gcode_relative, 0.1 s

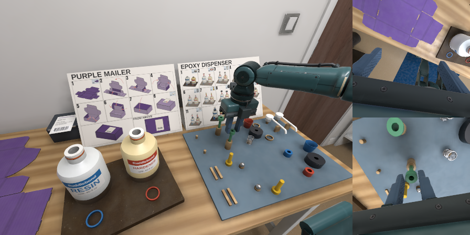R 465 -367 109, -1 0 -100, -9 -100 0, 27. L 412 442 423, 0 0 -100, 16 -99 0, 110. Base. Head -19 36. Camera 112 -28 489, 76 -26 -59, -32 -95 0

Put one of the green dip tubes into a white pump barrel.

T1 G91 G1 X0.0 Y0.0 Z0.0 A0.0 B0.0 C0.0 S14.8
